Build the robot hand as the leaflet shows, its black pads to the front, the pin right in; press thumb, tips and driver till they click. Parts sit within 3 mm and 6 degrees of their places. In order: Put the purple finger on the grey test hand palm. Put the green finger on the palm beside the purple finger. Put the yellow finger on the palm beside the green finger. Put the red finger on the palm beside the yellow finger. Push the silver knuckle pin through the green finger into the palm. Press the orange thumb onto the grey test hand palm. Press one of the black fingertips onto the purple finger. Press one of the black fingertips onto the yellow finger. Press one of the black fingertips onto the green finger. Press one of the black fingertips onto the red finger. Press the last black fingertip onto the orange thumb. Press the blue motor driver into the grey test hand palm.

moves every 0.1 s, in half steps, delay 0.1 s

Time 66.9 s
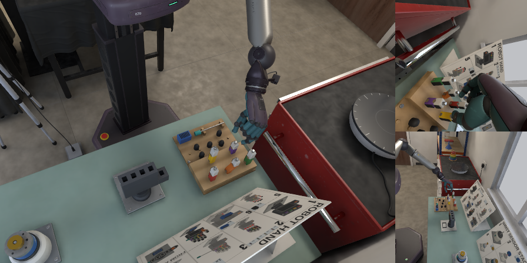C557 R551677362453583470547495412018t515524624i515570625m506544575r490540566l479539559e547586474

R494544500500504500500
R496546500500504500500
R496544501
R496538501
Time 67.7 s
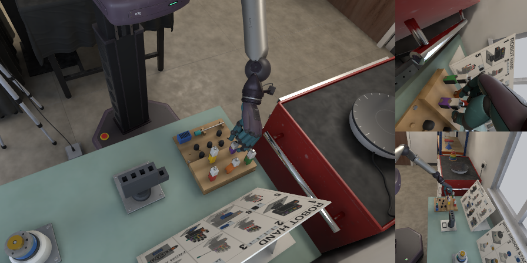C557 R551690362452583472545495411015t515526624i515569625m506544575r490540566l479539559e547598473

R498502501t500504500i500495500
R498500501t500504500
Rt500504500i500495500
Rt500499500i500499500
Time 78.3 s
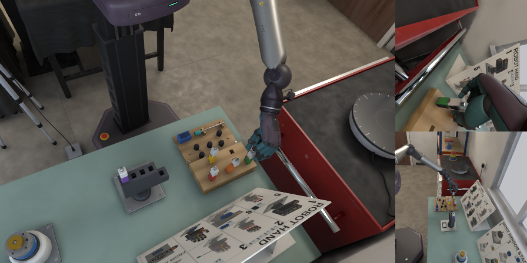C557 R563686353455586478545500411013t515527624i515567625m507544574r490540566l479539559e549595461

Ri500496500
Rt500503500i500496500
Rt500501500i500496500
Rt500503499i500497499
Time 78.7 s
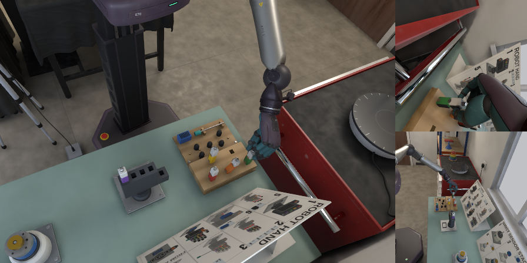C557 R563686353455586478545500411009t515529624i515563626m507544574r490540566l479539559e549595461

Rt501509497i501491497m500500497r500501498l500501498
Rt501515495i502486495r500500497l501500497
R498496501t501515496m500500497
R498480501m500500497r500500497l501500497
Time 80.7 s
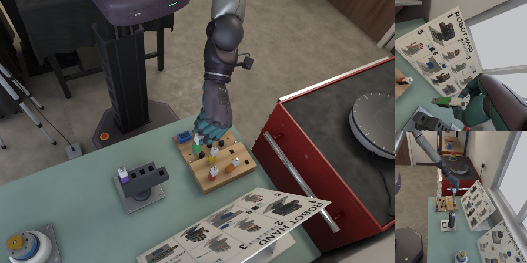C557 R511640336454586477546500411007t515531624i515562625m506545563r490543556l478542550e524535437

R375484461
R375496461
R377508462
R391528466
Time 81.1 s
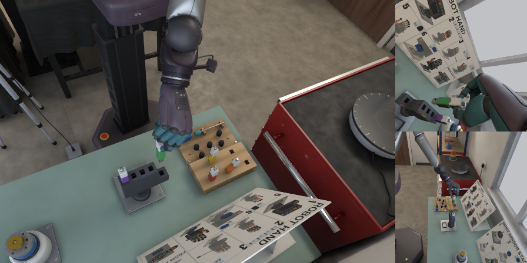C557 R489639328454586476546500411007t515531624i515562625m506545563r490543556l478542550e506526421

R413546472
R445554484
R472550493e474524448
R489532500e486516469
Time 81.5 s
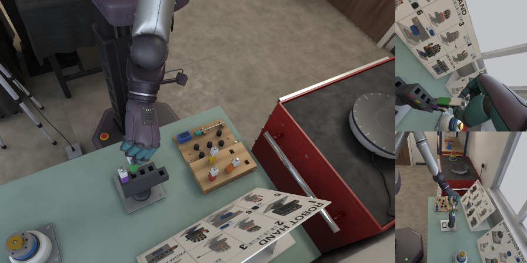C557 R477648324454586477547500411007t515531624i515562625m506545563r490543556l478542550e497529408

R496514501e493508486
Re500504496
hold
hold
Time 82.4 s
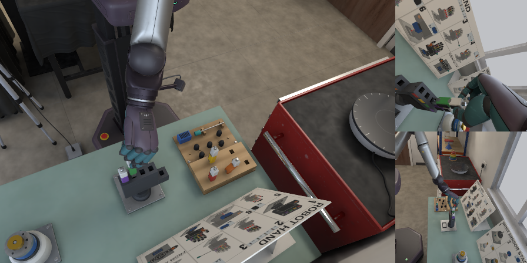C557 R477651324455586476546500411007t515531624i515562625m506545563r490543556l478542550e497531406

R499510503
R499510503
R498512501500498500500
R498510501
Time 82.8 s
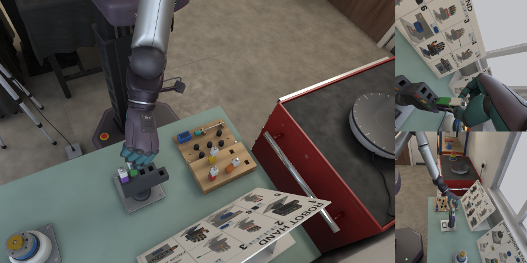C557 R477653325455586476546500411007t515531624i515562625m506545563r490543556l478542550e497532404

R496512501501498497500
R496512501
R496512500501498497500
R498512501
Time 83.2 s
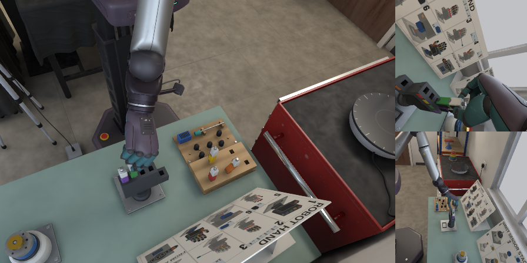C557 R477655324456586476547500412007t515531624i515562625m506545563r490543556l478542550e495533402

R498510501
hold
hold
hold
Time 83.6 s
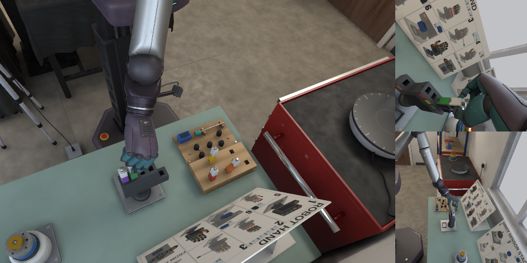C557 R477657324456587476548500412007t515531624i515562625m506545563r490543556l478542550e495533401

Rt501511497i502490497
R498498501t500504499i500497499
Rt500499500i500501500
R501498504t500497500i500503500
R517498511t500495500i500504500
R538498522t500499500i500499500
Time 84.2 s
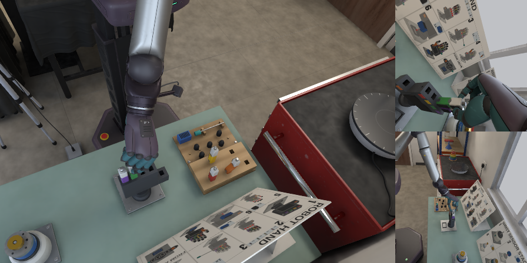C557 R477657324456587476548500412011t515529624i515564625m506545563r490543556l478542550e496533402

R567506537499500503500t500496500i500503500m500499502r500499501l500499501
R588518548i500503500m500501504r500499502l500499503
R603528554497500503500i500504500m500500505r500498506l501498506
R608534556497500503500m500500503r500499504
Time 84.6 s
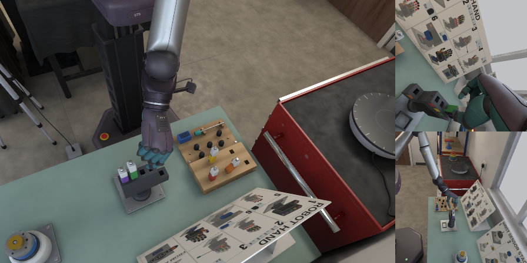C557 R490659331455586476548500412017t515525624i515568625m506545566r490542557l478541552e511537410

R609536558498502505500i500501500m500497505r500497504l500499503
R609538558498502505500m500499505r500499505l500500502
R608540556m500500505l500500502
R606540555497500503500m500500502l501499502
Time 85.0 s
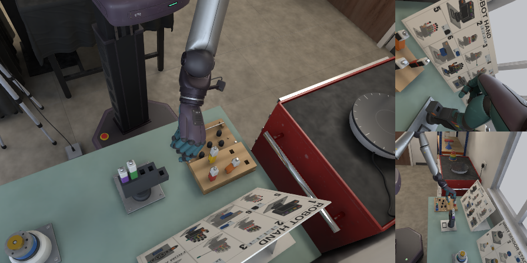C557 R510665341453585475547501412017t515524624i515570625m506543571r490540564l478539557e533550429

R600540552497500503500m500500502l500500502
R593538549497500503500r500500501
R576532538l500500501
R553526527
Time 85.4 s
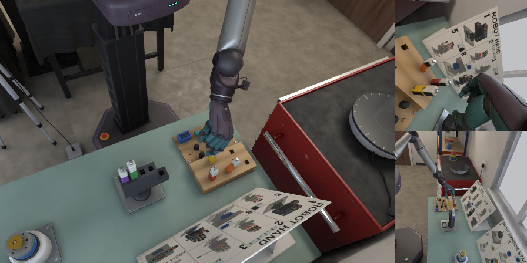C557 R528673350451583474547500412017t515524624i516570625m506543574r490540566l478539559e546571454

R527514516
R509506507
R501500502
hold
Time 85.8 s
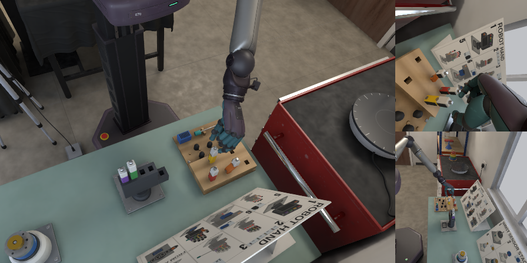C557 R533675353451583474547500412017t515524624i516570625m506543574r490540566l478539559e548577459

hold
R496514500
R496528500501502502500
R496536500501504502500
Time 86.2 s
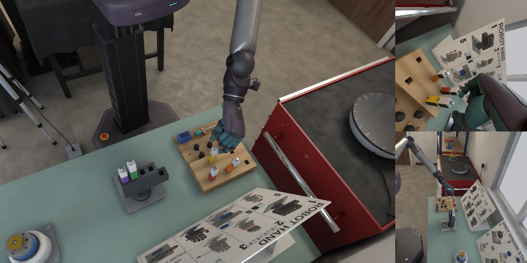C557 R533678353451583474547500412017t515524624i516570625m506543574r490540566l478539559e548579459

R498534501
R498528501
R498520501t500504500i499496500
R497512499
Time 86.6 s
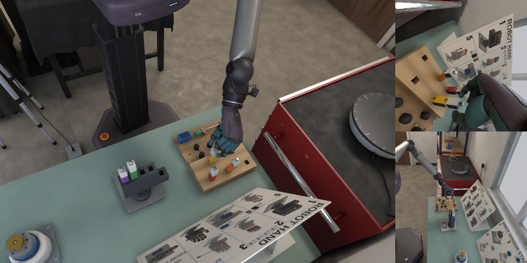C557 R533683353450583475546501411017t515525624i515569625m506543574r490540566l478539559e549586460

R498506501i500496500
Rt500503500i500495500
Rt500503500
Ri500496500
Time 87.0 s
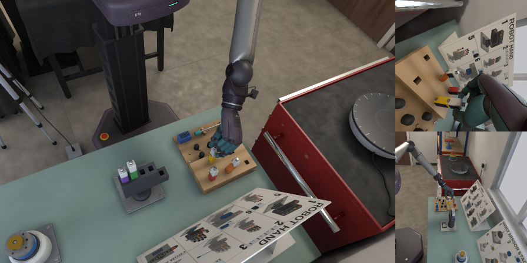C557 R533684353450583475546501411010t515529624i515564625m506543574r490540566l478539559e549587460

Rt500503500i500495500
Ri501496499
Rt501508498i501491497m500500498r500501498l501501498
Rt502514496i503486495m500500497r500500497
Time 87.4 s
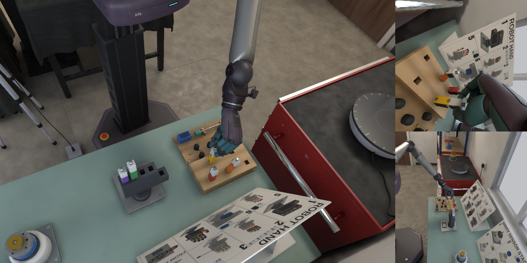C557 R533684353450583475546501411008t515529624i515562625m506543574r490540566l479539559e549586460

R496496500t502515495l501501497
R496482500t502516495i503486495m500500497r500500497
R496464500m500500497r500500497l500500498
R496438500i501485495m500500497r500500497l500500498
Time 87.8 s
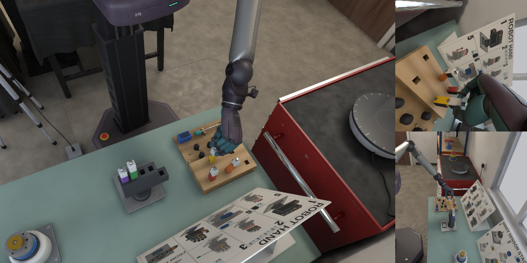C557 R533682353450583475546501411007t515531624i517561625m506544570r490540562l479540556e549584460

R490418497m500500497r500500497l500500498
R475400490
R459392481m500500497r500501497l500501498
R438394470500500500500
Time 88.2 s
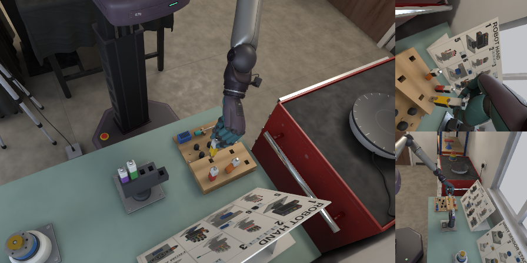C557 R530665351450583475546501411007t515531624i515561625m506544567r490540559l479540554e546569459

R422404463m500500497r500501498l500501498
R407420456
R399432452m500501498r499501498l500501498
R391446448
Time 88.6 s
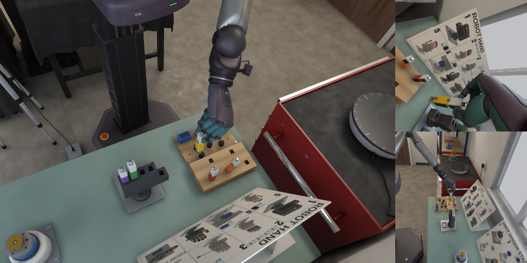C557 R515650344450583475546501411007t515531624i515561625m506544564r490541557l478541552e535547445

R389454447500498500500
R386466444
R386476446
R394492450
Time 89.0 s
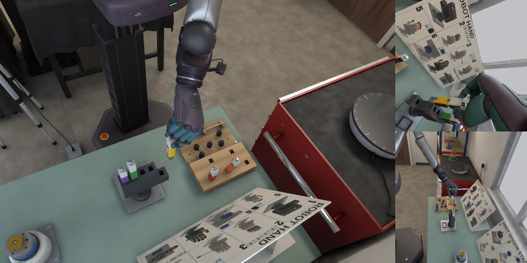C557 R495644334450583475547501411007t515531624i515561625m506545563r490542556l478542551e516532426

R409506457
R438522472
R467530485
R486524497
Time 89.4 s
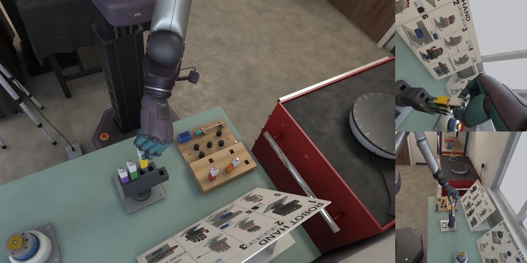C557 R483647327450583475547501412007t515531624i515561625m506545563r490542556l478542551e505530414

R496512500
hold
hold
hold
hold
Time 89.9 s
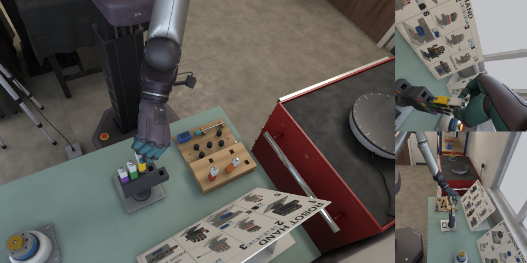C557 R482648327450583474547501412007t515531624i515561625m506545563r490542556l478542551e505531412

hold
hold
R499500503
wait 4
R496502501
R496506501
R496510501
R499510503
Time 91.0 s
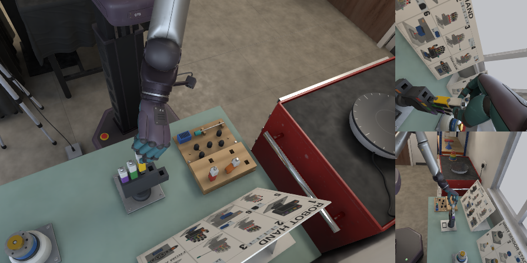C557 R482649327450583474547501412007t515531624i515561625m506545563r490542556l478542551e505531411

R499510503
R499510503
R498510501500498500500
R498512501
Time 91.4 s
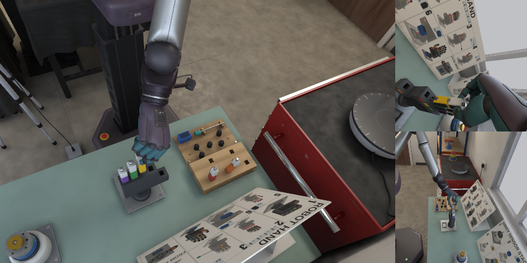C557 R482651327450583474547501412007t515531624i515561625m506545563r490542556l478542551e505533410

R498512501
R498512501500498500500
R498512501e490504485
R498512501t500515495r500501500e491504486
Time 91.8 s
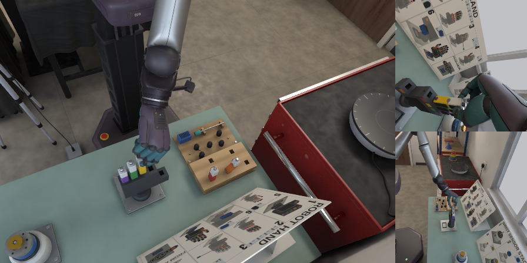C557 R482654327450583474548501412007t515531624i515561625m506545563r490542556l478542551e505534408

Re495504491
hold
hold
Rt501511497i502489496
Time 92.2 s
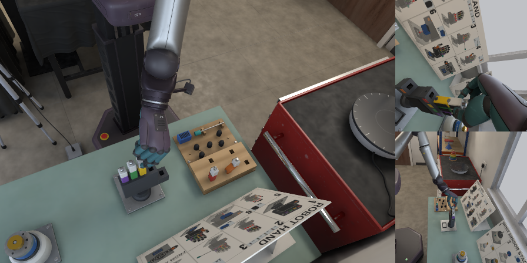C557 R482655327450583474548501412007t515531624i515562625m506545563r490543556l478542551e504534407

R496498501t500504499i500496499
Rt500499500i500501500
R500498504t500497500i500503500
R512500510t500495500i500505500
R529504521t500500499i500499500
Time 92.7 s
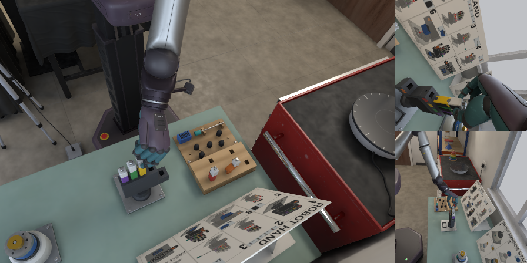C557 R483655328450583474548501412012t515528624i515565625m506545563r490543556l478542551e504534407

R552516532t500496500i500504500m500500502r500499502l500499501
R575528541i500504500m500499506r500499504l500498504
R589538540m500499505l501497504
R596544535497500499500m500498505r500499506l501499505
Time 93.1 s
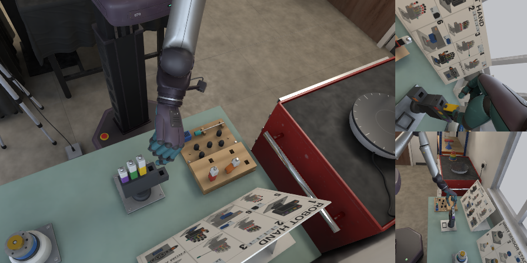C557 R495659334451583474548501412017t514525624i515569625m506544568r490541559l478540554e516539414

R600548527497502499500m500498504
R601550520m500499504r500499505l500500502
R603550513500502500500r500500502l500500502
R601548508m500501502r500500502
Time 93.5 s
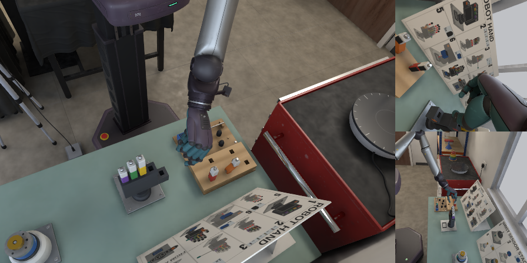C557 R513668338450583474547500412017t514524624i515570625m507542572r490540565l478539557e534553426

R597546503l500500502
R587542498m500501502r500500501
R569532496l501500501
R550524497
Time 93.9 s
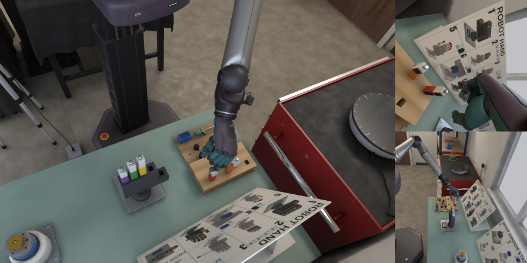C557 R528676338450583474547500412017t514524624i515570625m507543573r490540566l478539559e545572440

R527514498
hold
hold
hold
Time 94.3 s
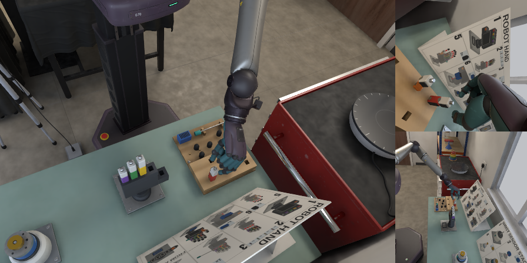C557 R533678337450583474547500412018t514524624i515570625m507543574r490540566l479539559e549585447

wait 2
R496498500
hold
R494498500
hold
R496498500
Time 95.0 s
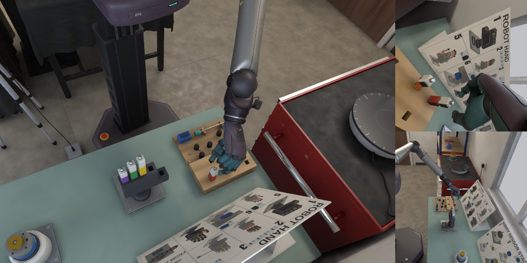C557 R533678337450583474547500412018t514524624i515570625m507543574r490540566l479539559e549584447

hold
hold
R497512499499502498500
R497526499499504498500
R497536499
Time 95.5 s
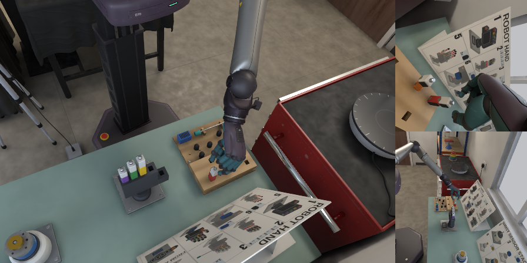C557 R533680337450583474546500411018t514524624i515570625m507543574r490540566l479539559e549587447

R497534499501504497500
R496528501
R496520501t501504501i500495500
R498512501500500500500
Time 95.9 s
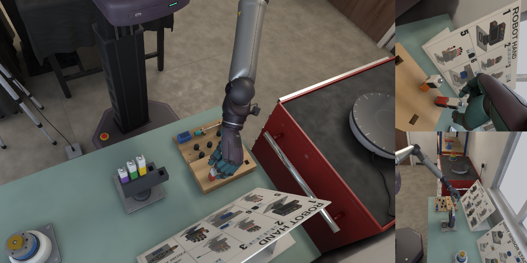C557 R533686337451583475544500410017t515525624i515570625m507543574r490540566l479539559e549592446

Ri500495500
Rt500505500i500495500
Rt500505500i500495500
Rt500505500i500495500
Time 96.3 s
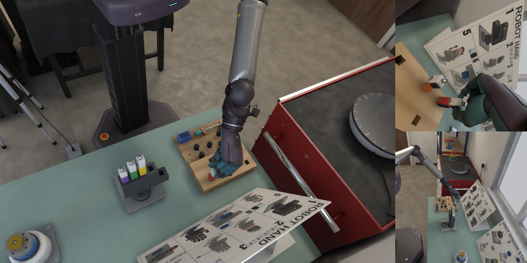C557 R533686337450583475544500410009t515530625i515564626m507543574r490540566l479539559e549593447

Rt500503499i500497499
Rt500509497i501491497m500500499r500500499l500500499
Rt501515495i502486495m500500497r500500497l500500497
Rt502517495i503485495
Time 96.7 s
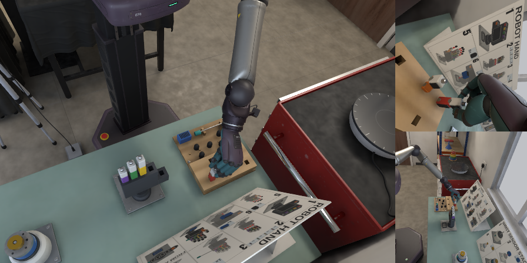C557 R533687337450583475544500410007t515531624i515562625m507543573r490540565l479539558e549593447

R496496501i503484495m500500497r500500497
R496482501m500500497r500500497l501501498
R496464500m500500497l501501498
R494438500t501516495m500500497r500500497l501501498
